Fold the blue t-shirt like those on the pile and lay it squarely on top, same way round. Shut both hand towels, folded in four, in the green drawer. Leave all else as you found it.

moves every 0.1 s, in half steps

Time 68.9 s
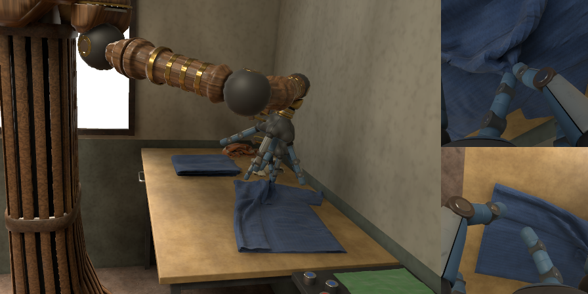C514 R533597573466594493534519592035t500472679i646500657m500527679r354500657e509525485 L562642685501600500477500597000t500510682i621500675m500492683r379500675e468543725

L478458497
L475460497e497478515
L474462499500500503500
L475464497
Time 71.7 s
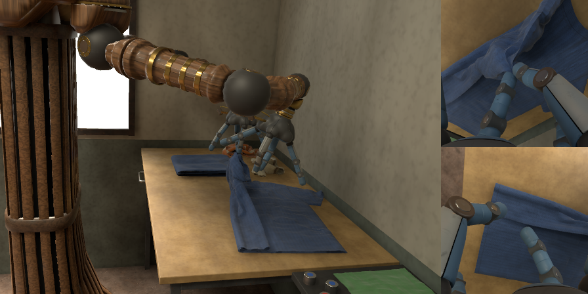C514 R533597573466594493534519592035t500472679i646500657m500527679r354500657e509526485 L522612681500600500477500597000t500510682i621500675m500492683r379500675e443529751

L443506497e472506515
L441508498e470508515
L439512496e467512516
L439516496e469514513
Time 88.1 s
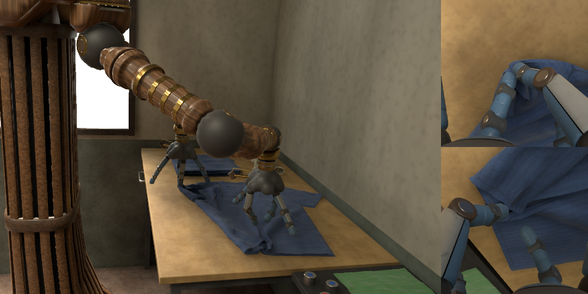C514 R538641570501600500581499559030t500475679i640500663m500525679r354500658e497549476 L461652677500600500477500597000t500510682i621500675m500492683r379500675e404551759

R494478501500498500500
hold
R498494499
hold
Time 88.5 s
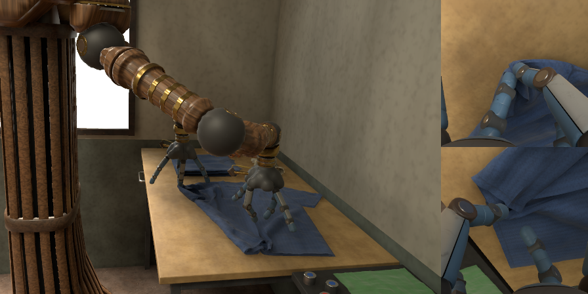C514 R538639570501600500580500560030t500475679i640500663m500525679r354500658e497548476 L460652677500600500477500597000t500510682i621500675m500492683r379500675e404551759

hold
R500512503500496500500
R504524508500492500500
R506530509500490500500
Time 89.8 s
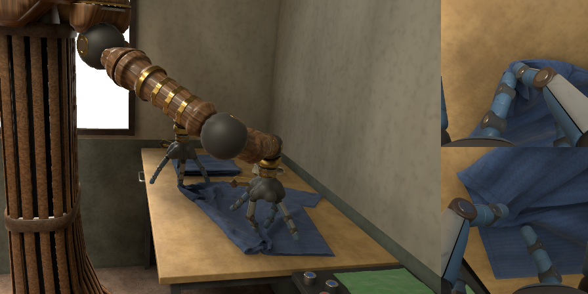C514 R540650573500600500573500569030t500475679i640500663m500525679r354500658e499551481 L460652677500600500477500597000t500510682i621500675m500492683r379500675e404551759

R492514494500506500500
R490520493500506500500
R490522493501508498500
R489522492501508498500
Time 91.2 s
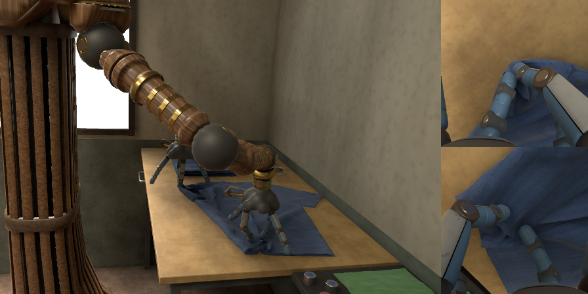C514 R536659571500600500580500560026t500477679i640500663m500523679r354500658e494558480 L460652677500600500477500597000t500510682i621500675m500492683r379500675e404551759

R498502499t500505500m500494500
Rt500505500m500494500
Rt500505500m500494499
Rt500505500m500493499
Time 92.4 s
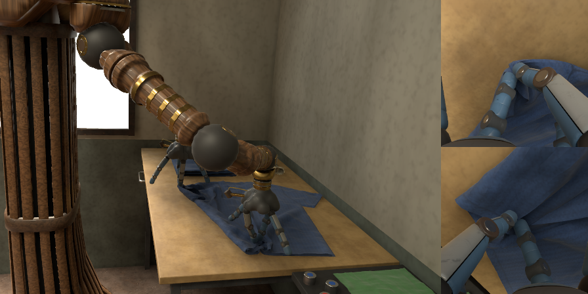C514 R536659571500600500580500560000t500492682i640500663m500512684r355500658e494558480 L460652677500600500477500597000t500510682i621500675m500492683r379500675e404551759

Rt500531475i499500501m500446461r508500506
Rt500536471i495500504m500443454r508500506
Rt500537472i491500506m500445455r508500506
Ri491500506r508500506
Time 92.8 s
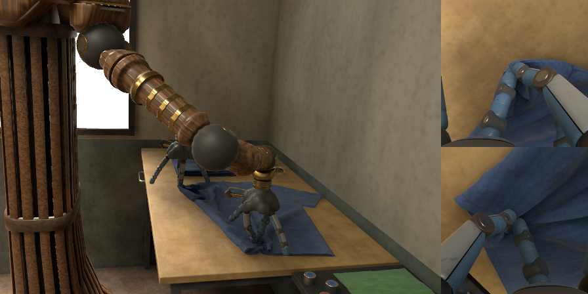C514 R536659571500600500580500560000t500490681i638500664m500508683r362500664e494558480 L461652677500600500477500597000t500510682i621500675m500492683r379500675e404551759

Ri493500505r508500505
R498496499i492500505r508500505
R495486497i492500505r508500505
R493476493i495500503r508500505e502484490
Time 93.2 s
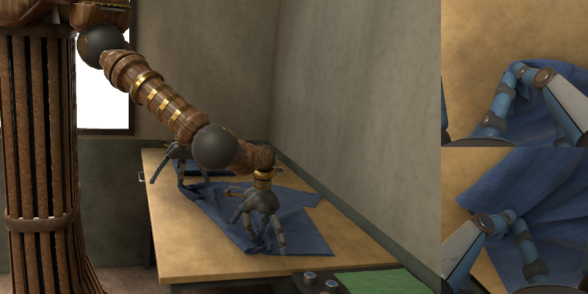C514 R536659570500600500580500560000t500490682i628500671m500508683r371500670e494558479 L461652677500600500477500597000t500510682i621500675m500492683r379500675e404551759

R487472491i495500503r508500504
R482470490i496500502r508500504
R482472487r507500504
R480476486
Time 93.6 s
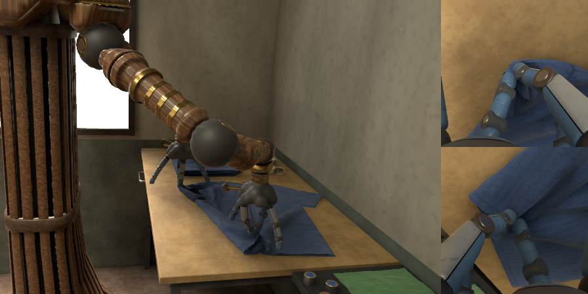C514 R533652568500600500580500560000t500490682i621500675m500508683r382500676e493554475 L460652677500600500477500597000t500510682i621500675m500492683r379500675e404551759

R476480488i498500501
R473482486i498500501
R471484485r501500500
R470486484
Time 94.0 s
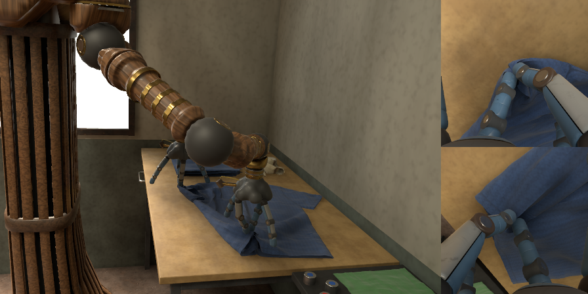C514 R528648565500600500580500560000t500490682i619500676m500508683r384500677e490553471 L461652677500600500477500597000t500510682i621500675m500492683r379500675e404551759

R471490485i499500500e490492483
R475494487e492494487
R483498493i498500500e496496492
Ri497500501
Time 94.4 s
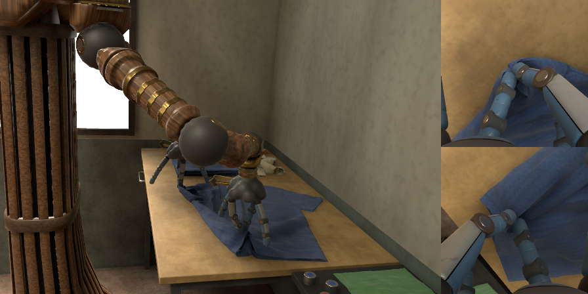C514 R523647563500600500580500560000t500490682i618500676m500508683r385500677e488552468 L460652677500600500477500597000t500510682i621500675m500492683r379500675e404551759

R498498499
hold
hold
hold
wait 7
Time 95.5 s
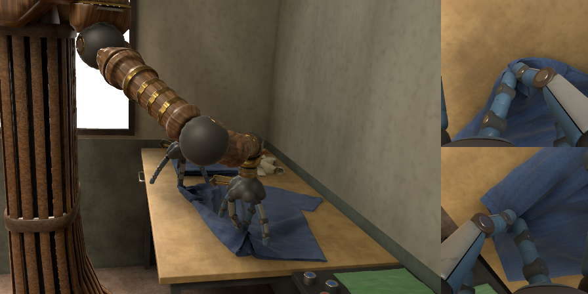C514 R523647563500600500580500560000t500490682i615500677m500508683r385500677e488551468 L461652677500600500477500597000t500510682i621500675m500492683r379500675e404551759

R502508501
R504518501
R506522502
R506522502
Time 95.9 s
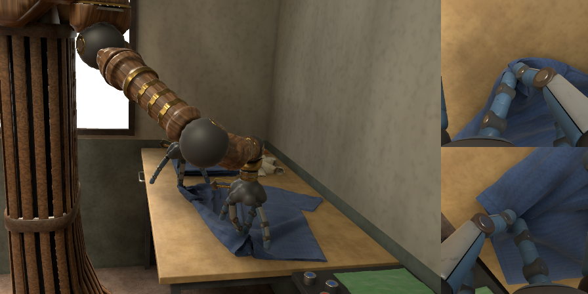C514 R524650563500600500580500560000t500490681i615500677m500508683r385500677e488553469 L460652677500600500477500597000t500510682i621500675m500492683r379500675e404551759

R504522501
R504520501
hold
R498502499
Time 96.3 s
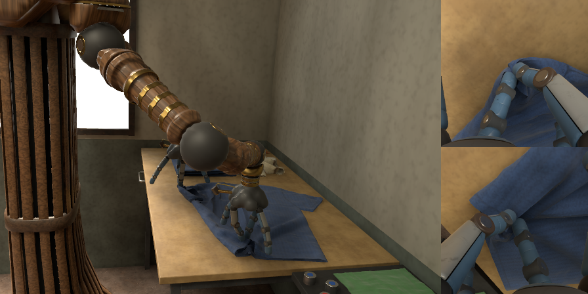C514 R525654564500600500580500560000t500490681i615500677m500508683r385500677e488555470 L461652677500600500477500597000t500510682i621500675m500492683r379500675e404551759

hold
hold
hold
Rt500534475i502500499m500449460r498500499
R500496500t500514486i512500494m500473480r488500494
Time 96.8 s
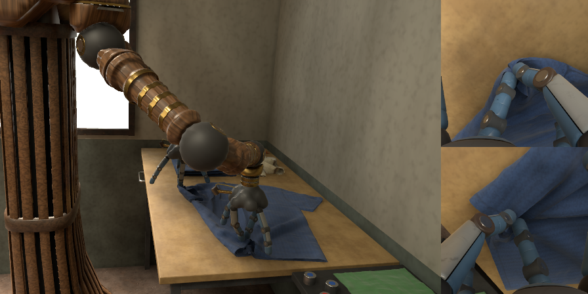C514 R525654564500600500580500560000t500489681i616500677m500508683r384500677e488555470 L460652677500600500477500597000t500510682i621500675m500492683r379500675e404551759

Rt500487496i520500488m500507494r479500488
R498496499t500473499i526500483m500530498r474500483
Rt500471500m500537499
R498496499i513500490m500532501r488500491
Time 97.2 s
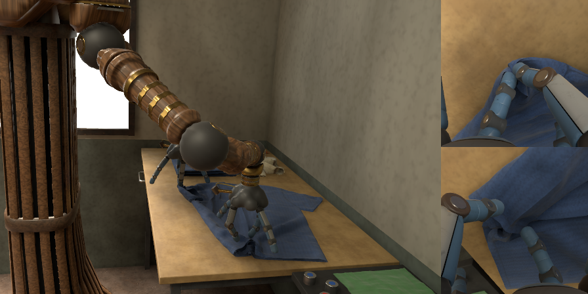C514 R525654564500600500580500560041t500467679i640500662m500527679r360500662e488555470 L461652677500600500477500597000t500510682i621500675m500492683r379500675e404551759

Rt500493499m500514499r494500495
R498496499t500499500m500503499
Rm500499500
R497492500
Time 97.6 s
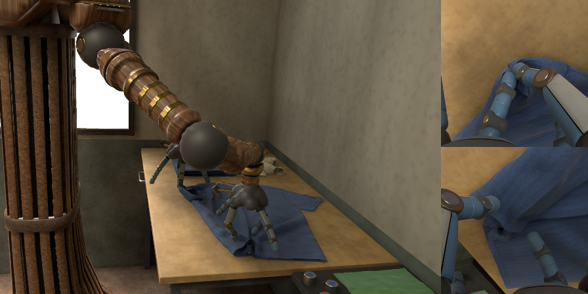C514 R525653563500600500580500560061t500460679i646500658m500540679r354500658e488555470 L461652677500600500477500597000t500510682i621500675m500492683r379500675e404551759

R493472503t500501500
R489452505
R488440506e512472494
R488436506500498500500e513468495
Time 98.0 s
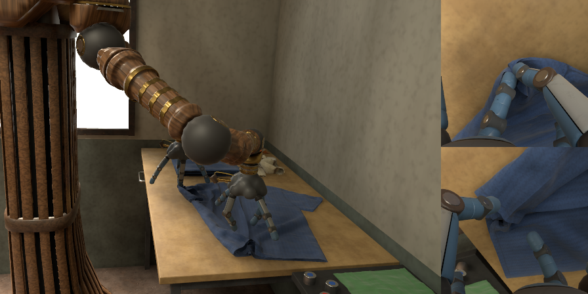C514 R523643565500600500580500560060t500460679i646500657m500540679r354500657e489551469 L460652676500600500477500597000t500510682i621500675m500492683r379500675e404551759

R487432508500492503500e516466499
R487432508501486506500e517464500
R487432508501482508500e520460502
R487430508500476510500
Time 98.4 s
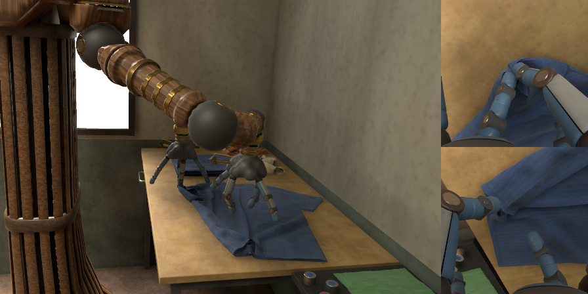C514 R521628566496600501573502569060t500460678i646500657m500540679r354500657e492543467 L461652677500600500477500597000t500510682i621500675m500492683r379500675e404552759

R486428510500472510500
R486428510502472511500
R485430511502474511500
R486432510502474511500e522458513
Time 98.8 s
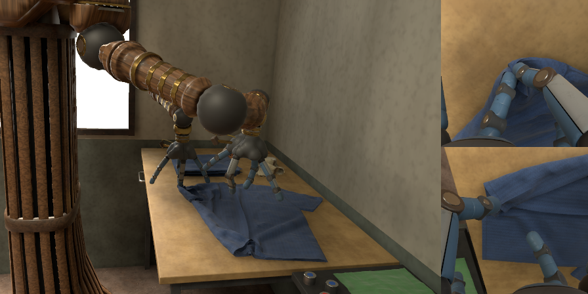C514 R517612569488599500556507582060t500461678i646500657m500540679r354500657e496534469 L460652677500600500477500597000t500510682i621500675m500492683r379500675e404551759

R488434511502474511500
R489436509500474510500
R489440509500474510500
R489444509502476511500
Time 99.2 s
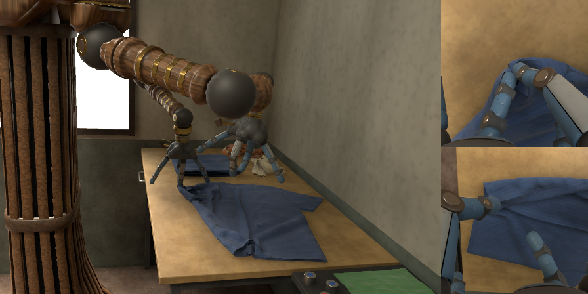C514 R515600571482598498540509591060t500461678i646500657m500540679r354500657e501526471 L461652677500600500477500597000t500510682i621500675m500492683r379500675e404551759

R489450509501478508500
R489454509501478508500
R490458508501480508500e518476523
R493464507500484507500
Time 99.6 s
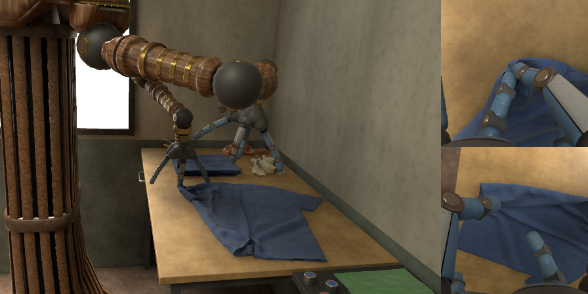C514 R513589573476597495522510597060t500461678i646500657m500540679r354500657e504521475 L460652677500600500477500597000t500510682i621500675m500492683r379500675e404551759

R495478504499490504500
hold
hold
hold
hold
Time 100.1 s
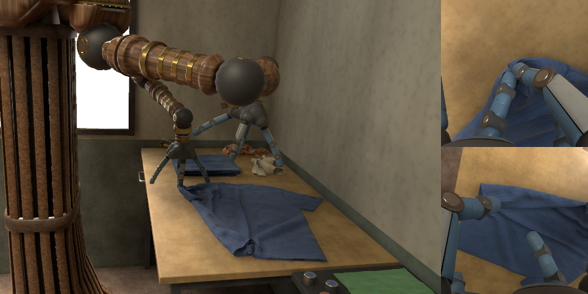C514 R513587573475597494519511598060t500461678i646500657m500540679r354500657e505519476 L460652677500600500477500597000t500510682i621500675m500492683r379500675e404552759

L498496499
L500486497
L501472496
L500464493
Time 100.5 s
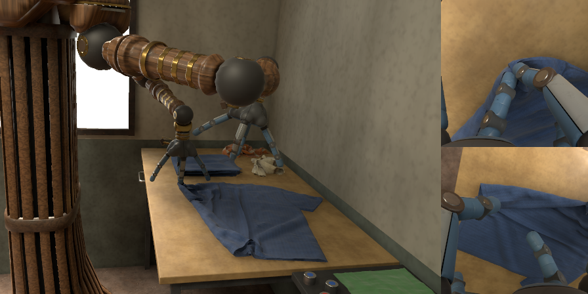C514 R513587573475597494519511598060t500461678i646500657m500540679r354500657e505519476 L461648676500600500477500597000t500510682i621500675m500492683r379500675e405550759

L501462491
L502460490
L502458490
L504456491
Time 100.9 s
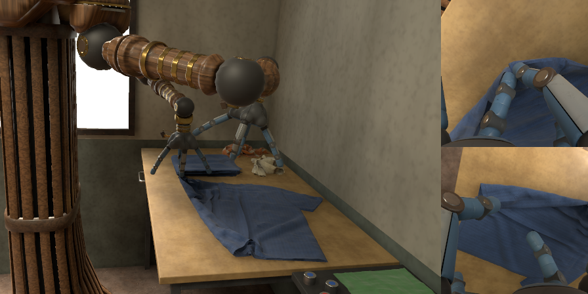C514 R513587573475597494519511598060t500461678i646500657m500540679r354500657e505519476 L462639674500600500477500597000t500510682i621500675m500492683r379500675e407547760

L504454491
L501452491
L502452490
L504452488
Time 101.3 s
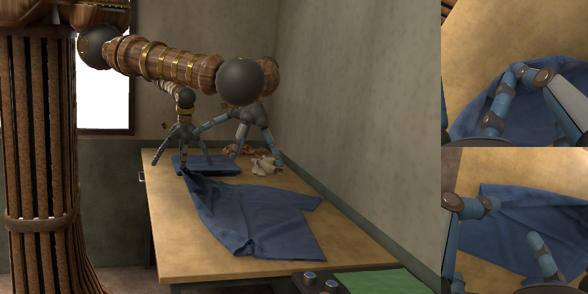C514 R513587573475597494519511598060t500461678i646500657m500540679r354500657e505519476 L463630672500600500477500597000t500510682i621500675m500492683r379500675e410543761

L502452490
L502454490
L502454490
L502454490
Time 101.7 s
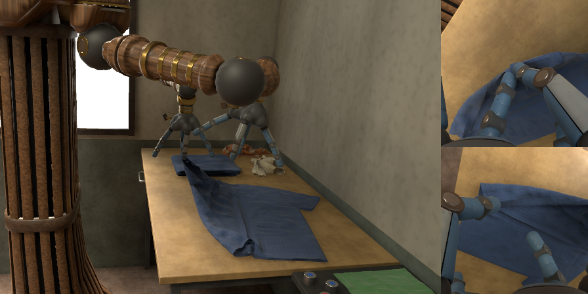C514 R513587573475597494519511598060t500461678i646500657m500540679r354500657e505519476 L464618670500600500477500597000t500510682i621500675m500492683r379500675e414539761

L503456492
L503460492
L501462491
L501466491
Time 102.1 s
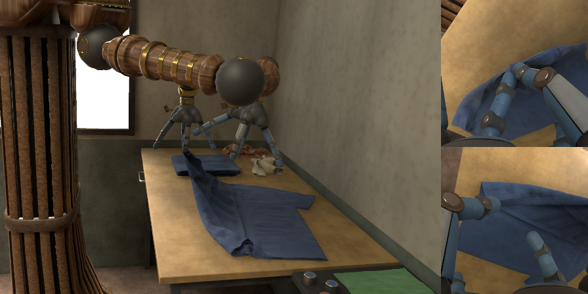C514 R513587573475597494519511598060t500461678i646500657m500540679r354500657e505519476 L465610668500600500477500597000t500510682i621500675m500492683r379500675e418536761

L500470493
L499482494
L498492499
hold
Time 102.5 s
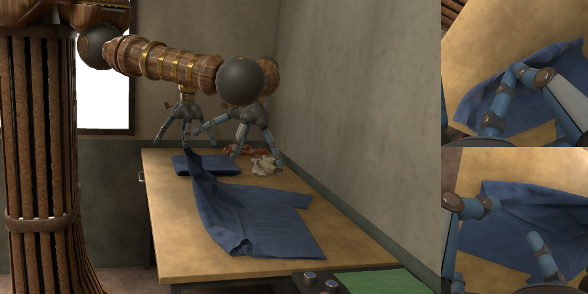C514 R513587573475597494519511598060t500461678i646500657m500540679r354500657e505519476 L465607668500600500477500597000t500510682i621500675m500492683r379500675e419534761

hold
L498500499
hold
hold
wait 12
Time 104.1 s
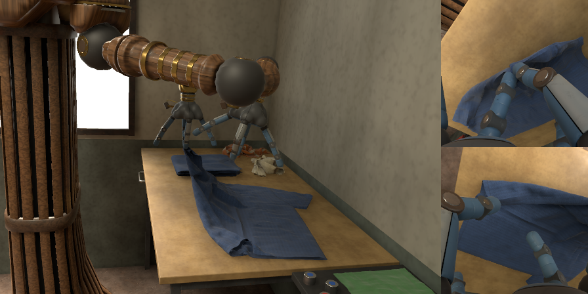C514 R513587573475597494519511598060t500461678i646500657m500540679r354500657e505519476 L465607668500600500477500597000t500510682i621500675m500492683r379500675e419534761

R500508497500504497500t500505500m500495500
R501520496501510496500t500510500m500490500
R502530494500514493500t500507498i498500502m500489496r502500502
R503536492500516493500t500500501i501500500m500499500r500500501
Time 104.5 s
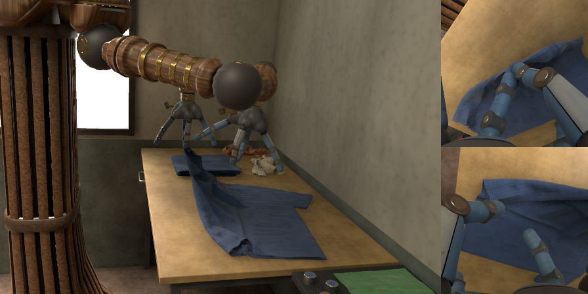C514 R513591573477597496526510596044t500468678i646500658m500532678r354500657e504521474 L465607668500600500477500597000t500510682i621500675m500492683r379500675e419534761

R503544492500516493500t500502501m500498501
R503550492499518492500t500510496i497500502m500486495r503500503e490522490
R503556492500522490500t500502500i499500500m500500501r501500500e487526491
R503560492500524490500t500504499i499500500m500495498e485530490
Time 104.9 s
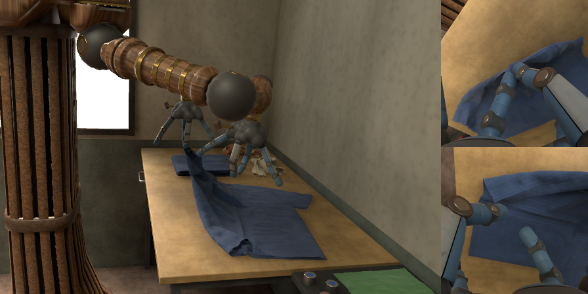C514 R515602571482598498540509591030t500474676i643500659m500524676r357500660e501527472 L465607668500600500477500597000t500510682i621500675m500492683r379500675e419534761

R501564491498526489500t500509496i497500503m500488494r501500501
R503568492499526487500t500501500i501500500m500498500r496500497
R502572494499526487500t500495502i502500499m500506503
R502574494499526487500
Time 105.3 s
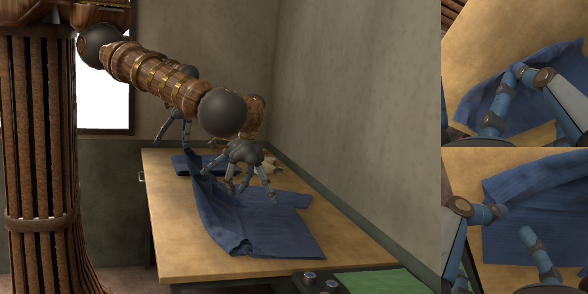C514 R516620570491600500560505580033t500473678i645500658m500525677r357500660e497536470 L465607668500600500477500597000t500510682i621500675m500492683r379500675e419534761

R501572496499526487500r496500496
R500572497498526489500e484544501
R498572499500522490500e487542505
R496570499500516493500r496500496e485542507
